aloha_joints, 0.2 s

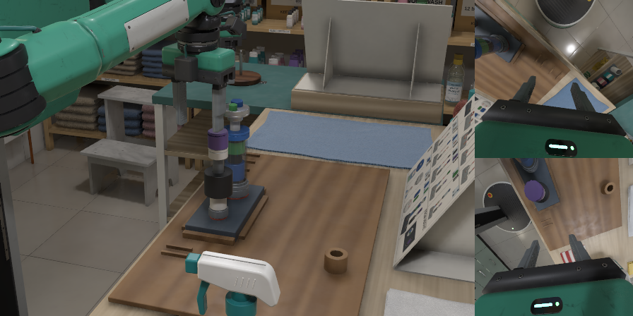R joints 96 42 -81 113 -81 100 -4, 512 -157 264, 1 0 -100, 97 -22 0, 60. L joints 105 58 -94 130 101 -92 102, 431 237 234, 0 0 -100, -51 86 0, 72. Torso joints 692. Base. Camera 859 -1105 619, -26 88 -39, 96 29 1
[1.826, 1.020, -1.635, 2.269, 1.765, -1.602, 1.784, 0.65, 1.668, 0.725, -1.410, 1.980, -1.420, 1.741, -0.071, 0.55, 0.692, 0.000, 0.000, 0.000]

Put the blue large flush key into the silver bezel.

[1.826, 1.020, -1.635, 2.269, 1.764, -1.602, 1.784, 0.65, 1.648, 0.860, -1.416, 2.013, -1.439, 1.739, -0.176, 0.55, 0.692, 0.000, 0.000, 0.000]
